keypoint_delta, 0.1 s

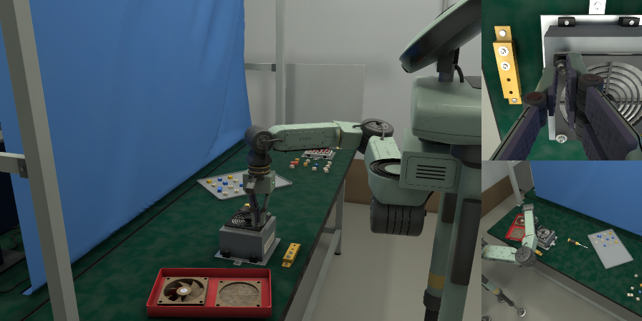R 44 580 1202, 0 100 0, -93 0 36, 7. Base. Camera 712, -1 31 95, 100 2 0

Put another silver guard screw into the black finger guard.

R500502500496500501504500498 B500500500
